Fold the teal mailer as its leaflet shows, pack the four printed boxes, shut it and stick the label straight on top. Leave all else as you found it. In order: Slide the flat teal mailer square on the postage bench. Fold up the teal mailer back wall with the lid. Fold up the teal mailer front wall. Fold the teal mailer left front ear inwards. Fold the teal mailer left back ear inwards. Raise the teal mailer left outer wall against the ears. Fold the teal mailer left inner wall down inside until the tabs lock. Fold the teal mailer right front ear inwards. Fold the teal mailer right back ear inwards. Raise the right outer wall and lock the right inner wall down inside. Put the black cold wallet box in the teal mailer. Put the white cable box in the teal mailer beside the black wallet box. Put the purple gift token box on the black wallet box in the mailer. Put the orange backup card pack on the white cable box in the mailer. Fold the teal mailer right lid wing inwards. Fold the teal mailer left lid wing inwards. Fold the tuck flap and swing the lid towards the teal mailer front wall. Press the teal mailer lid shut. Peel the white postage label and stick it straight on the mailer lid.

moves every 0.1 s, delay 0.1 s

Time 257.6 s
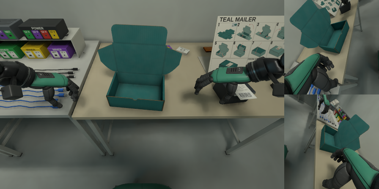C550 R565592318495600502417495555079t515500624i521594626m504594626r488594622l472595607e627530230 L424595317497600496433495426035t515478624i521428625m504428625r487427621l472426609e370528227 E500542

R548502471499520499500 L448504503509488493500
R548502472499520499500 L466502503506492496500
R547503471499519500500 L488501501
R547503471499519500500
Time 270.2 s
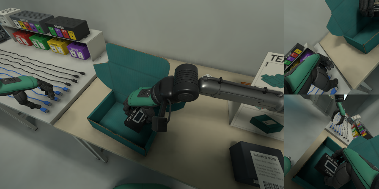C550 R494598304498600501411498545054t515513624i521582626m504580625r487579621l473578609e599559277 L407597318504600506444508418035t515478624i521428625m504428625r487427621l472426609e372519220 E500542

R502500500500501500500
hold
hold
hold
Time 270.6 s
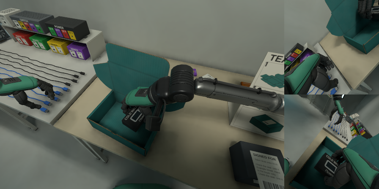C550 R494599304498600501411498546054t515513624i521582626m504580625r487579621l473578609e599559277 L407597318504600506444508418035t515478624i521428625m504428625r487427621l472426609e372519220 E500542

R500516500
R500532500
R500536500
R500531500
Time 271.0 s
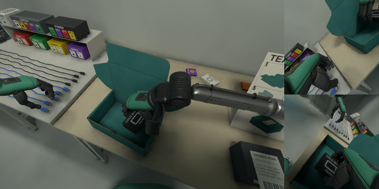C550 R494607304499600500411499546054t515513624i521582626m504580625r487579621l473578609e599563275 L407597318504600506444508418035t515478624i521428625m504428625r487427621l472426609e372519220 E500542

R500529500
R500526499e499507497
R500516500
R500505500
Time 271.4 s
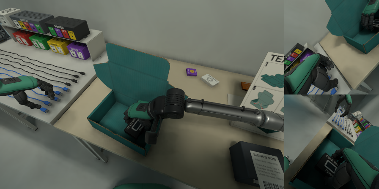C550 R494619304499600501411499546054t515513624i521582626m504580625r487579621l473578609e598567273 L407597318504600506444508418035t515478624i521428625m504428625r487427621l472426609e372519220 E500542

hold
hold
R500500500
R500502500
R500504500
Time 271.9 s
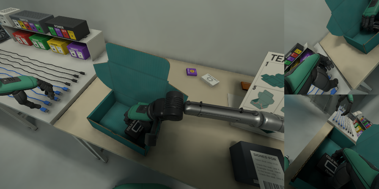C550 R494620304499600501411498546054t515513624i521582626m504580625r487579621l473578609e598567273 L407596318504600507444508418035t515478624i521428625m504428625r487427621l472426609e372519220 E500542

R500504500
R500503500
R500503500
R500503500
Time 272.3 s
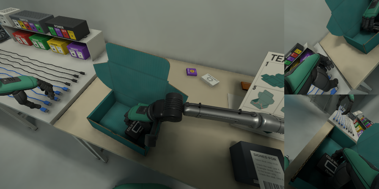C550 R494622304499600501411498546054t515513624i521582626m504580625r487579621l473578609e598568273 L407596318504600506444508418035t515478624i521428625m504428625r487427621l472426609e372519220 E500542

R500504499
hold
R500499500
hold
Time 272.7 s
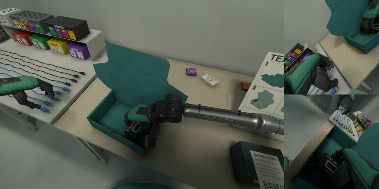C550 R494622305498600501411498546053t515513624i521582626m504580625r487579621l473578609e598568273 L407596318504600507444508418035t515478624i521428625m504428625r487427621l472426609e372519220 E500542

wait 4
Rt500506500i500497500m500498500r500499500
Rt499500500i500499500m500499500r500500501
Rt500499500i500501500m500501500r500501500l500501500
Rt500499500i500502500m500502500r500502500l500502500
Rt500499500i500503500m500503500r500503499l500503500
Rt500498500i500503500m500503500r500503500l500504500
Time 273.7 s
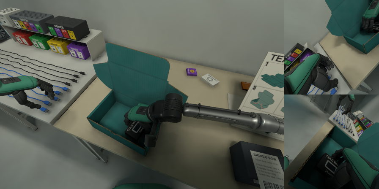C550 R494622304499600501411498546058t515510624i521584626m504582625r487580621l473579609e598568273 L407596318504600506444508418035t515478624i521428625m504428625r487427621l472426609e372519220 E500542

Rt500492500i500508500m500508500r500510500l500512499
Rt500490500i500509500m500510500r500512500l500514498
Rr500510500
hold
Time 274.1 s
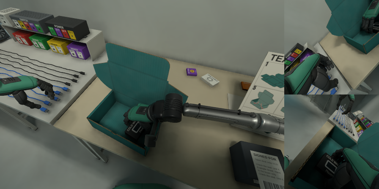C550 R494622304499600501411498546075t515502624i521593626m504591626r487592621l473593608e598568273 L407596318504600506444508418035t515478624i521428625m504428625r487427621l472426609e372519220 E500542

hold
Rm500501500
R500493499
R501482499
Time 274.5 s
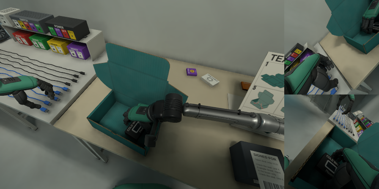C550 R494621304498600501411498546079t515500624i521594626m504594625r487594621l473595607e598567273 L407596318504600506444508418035t515478624i521428625m504428625r487427621l472426609e372519220 E500542

R501471500
R500464500
R500460499
R500459500
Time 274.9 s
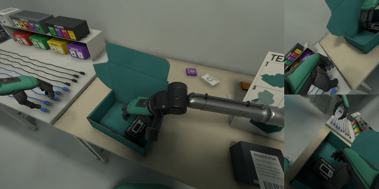C550 R494607304498600501411498546079t515500624i521594626m504594625r487594621l473595607e599562275 L407596318504600506444508418035t515478624i521428625m504428625r487427621l472426609e372519220 E500542

R511464496500496500500
R531473487500489500500
R546479481500485500500
R550482479499483500500
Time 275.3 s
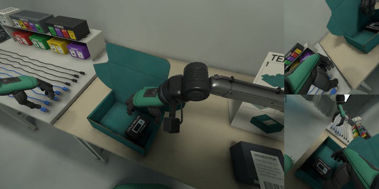C550 R505594300498600501406498534079t515500624i521594626m504594625r487594621l473595607e609554268 L407597318504600506444508418035t515478624i521428625m504428625r487427621l472426609e372519220 E500542

R550482479499482500500
R549482479499482500500
R549483480499484500500
R551485482499487500500
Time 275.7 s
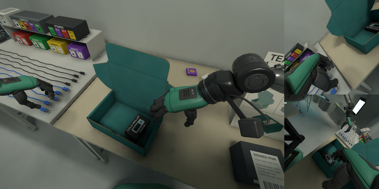C550 R526586291498600501401498510079t515500624i521594626m504594625r487594621l473595607e623543248 L407597318504600506444508418035t515478624i521428625m504428625r487427621l472426609e372519220 E500542

R554490487499494500500
R556496494499503500500
R556502500499512500500
R556505503500517499500e497473446
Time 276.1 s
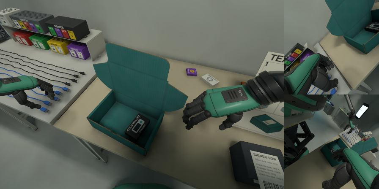C550 R549584288497600500401497512079t515500624i521594626m504594625r487594621l473595607e627529224 L407596318504600507444508418035t515478624i521428625m504428625r487427621l472426609e372519220 E500542

R553506507500519499500e494482457
R546506512500519500500
R536507518499519500500
R525508525499519499500
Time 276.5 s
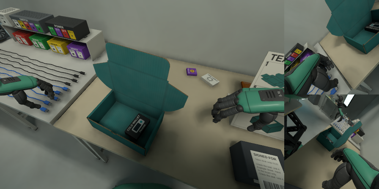C550 R569586293498600501408498539079t515500624i521594626m504594625r487594621l473595607e625523211 L407596318504600507444508418035t515478624i521428625m504428625r487427621l472426609e372519220 E500542

R516508531500520499500
R510508535500520500500
R507508537500519500500
R506508537500519499500
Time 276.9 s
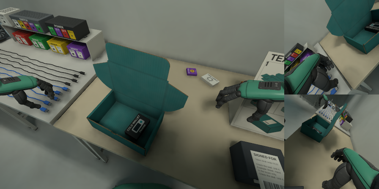C550 R574590307498600500423498564079t515500624i521594626m504594625r487594621l473595607e627526218 L407596318504600507444508418035t515478624i521428625m504428625r487427621l472426609e372519220 E500542

R505508536501520499500
R505507535501520500500
R506507533501519500500
R506508530501519499500
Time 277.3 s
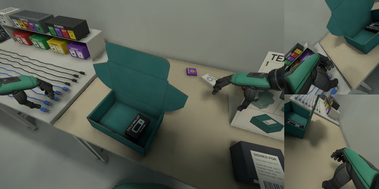C550 R577594321499600501444499583079t515500624i521594626m504594625r487594621l473595607e627532227 L407596318504600507444508418035t515478624i521428625m504428625r487427621l472426609e372519220 E500542

R505508528501520499500
R505508527501520500500
R505508526500520500500
R505508524500519500500
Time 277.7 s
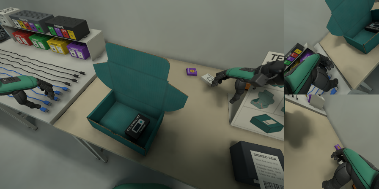C550 R580597333499600501470499596079t515500624i521594626m504594625r487594621l473595607e626538235 L407596318504600507444508418035t515478624i521428625m504428625r487427621l472426609e372519220 E500542

R505507524501519499500
R506507523501520499500
R506507523500520500500
R506508523500519500500e492513522
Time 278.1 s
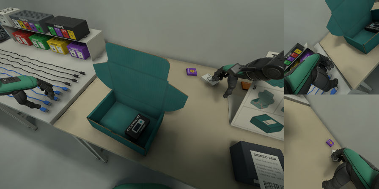C550 R583601343499600501499499600079t515500624i521594626m504594625r487594621l473595607e624544244 L407596318504600507444508418035t515478624i521428625m504428625r487427621l472426609e372519220 E500542

R506508524500519499500e491511523
R506508524501519499500
R505508523501520499500
R505508523500520500500
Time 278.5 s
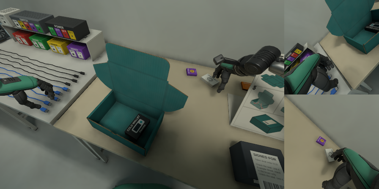C550 R585605353500600502528498596079t515500624i521594626m504594625r487594621l473595607e619549254 L407597318504600507444508418035t515478624i521428625m504428625r487427621l472426609e372519220 E500542

R506508523500519500500
R506508523500519499500
R506508523500519499500
R506508523500519500500
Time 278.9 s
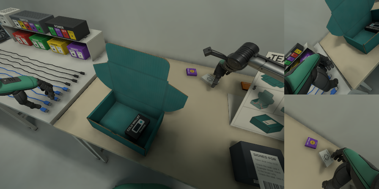C550 R588608363501600501554499584079t515500624i521594626m504594625r487594621l473595607e612555265 L407596318504600506444508418035t515478624i521428625m504428625r487427621l472426609e372519220 E500542

R506508523500519500500
R506508523500519499500
R506507523501519499500
R506507524501519500500
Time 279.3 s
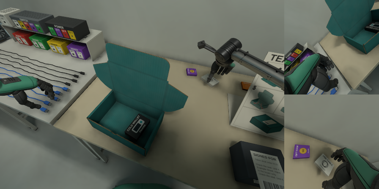C550 R591612373501600501575499566079t515500624i521594626m504594625r487594621l473595607e601558276 L407597318504600506444508418035t515478624i521428625m504428625r487427621l472426609e372519220 E500542

R505506518500515500500
R502503509500508499500
hold
hold
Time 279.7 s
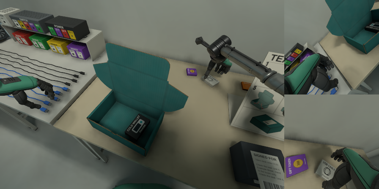C550 R592614378502600500584498554079t515500624i521594626m504594625r487594621l473595607e593559281 L407597318504600506444508418035t515478624i521428625m504428625r487427621l472426609e372519220 E500542

hold
R500509498500501500500
R500518496500502500500
R500522497e498505499
